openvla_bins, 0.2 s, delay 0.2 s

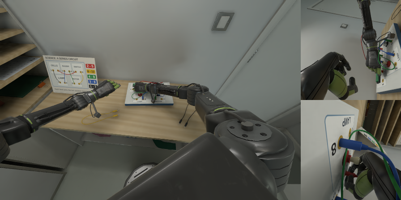R -103 -108 867, -20 -28 94, -98 13 -17, 0, tips 16 35 106, 18 56 108, 7 45 63, -10 43 56, -22 42 51. L -221 -77 652, 22 -26 94, -81 49 32, 10, tips 18 -29 106, 18 -65 107, 7 -43 74, -10 -40 67, -21 -39 60. Base. Head -29 50. Camera 641, 0 -64 -77

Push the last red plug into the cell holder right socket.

128 128 128 128 128 128 42 128 124 129 127 135 127 128 127 133 128 127 131 128 127 130 128 128 128 128 128 128 27 128 128 128 128 128 128 128 128 128 128 128 128 128 128 128 128 128 128 128 128
